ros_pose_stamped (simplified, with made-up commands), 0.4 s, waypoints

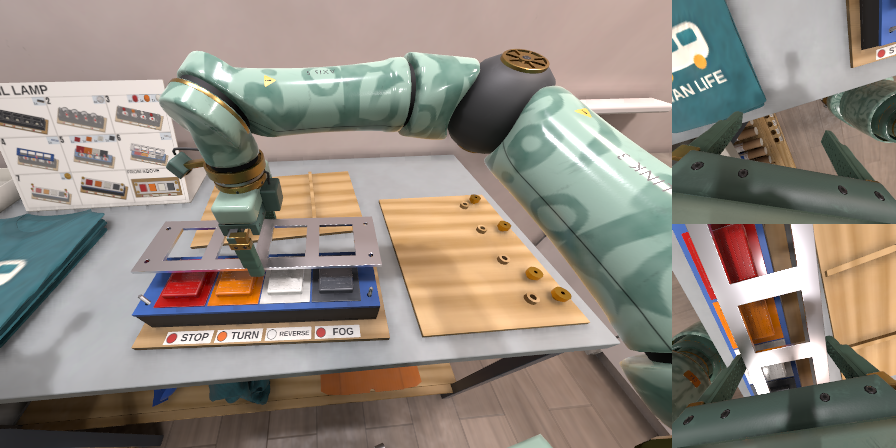R 500 39 900, 0 -1 -100, 98 -21 0, 107. L 425 445 940, 0 0 -100, -66 -75 0, 110. Base. Head -14 46. Camera 232 -19 1189, 68 -17 -72, -25 -97 0
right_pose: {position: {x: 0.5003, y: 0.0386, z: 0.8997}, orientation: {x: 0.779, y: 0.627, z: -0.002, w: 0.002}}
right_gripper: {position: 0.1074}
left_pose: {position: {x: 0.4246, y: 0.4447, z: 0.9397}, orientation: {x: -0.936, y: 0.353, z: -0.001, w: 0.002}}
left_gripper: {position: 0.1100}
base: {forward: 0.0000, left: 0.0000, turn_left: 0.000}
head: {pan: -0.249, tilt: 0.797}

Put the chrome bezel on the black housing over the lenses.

right_pose: {position: {x: 0.4998, y: 0.0394, z: 0.8937}, orientation: {x: 0.779, y: 0.627, z: -0.001, w: 0.001}}
right_gripper: {position: 0.0985}
left_pose: {position: {x: 0.4246, y: 0.4444, z: 0.9399}, orientation: {x: -0.936, y: 0.353, z: -0.001, w: 0.002}}
base: {forward: -0.0001, left: -0.0001, turn_left: 0.000}
